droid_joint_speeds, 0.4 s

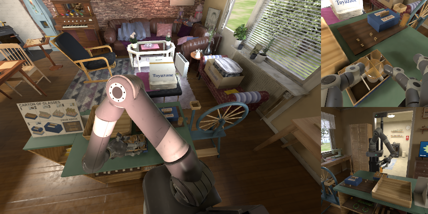R joints -24 50 42 122 134 -101 111, 420 222 164, 50 -58 -64, -75 -66 2, 39, tips 0 -33 176, 30 94 176, 0 29 178, -30 95 176. Torso joints 866. Base. Camera 32 133 914, 63 -20 -75, -29 -96 0

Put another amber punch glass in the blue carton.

[-0.08, 0.28, -0.12, -0.07, -0.20, 0.03, 0.18, 0.84, 0.000, 0.000, 0.000, 0.000, 0.000, 0.000, 0.000, 0.000, 0.000, 0.000, 0.000, 0.000, 0.003, 0.000, 0.000, 0.000]
